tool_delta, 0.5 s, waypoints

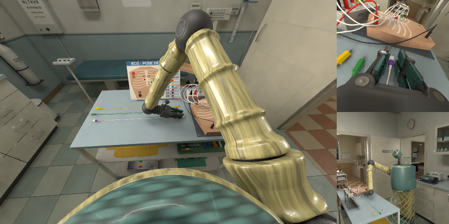R 83 602 539, 92 38 10, 10 0 -99, 21. Base. Head -8 47. Camera 1454, 0 73 68, 100 0 0

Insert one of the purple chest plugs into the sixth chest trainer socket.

R497500505501500500490 B500500500
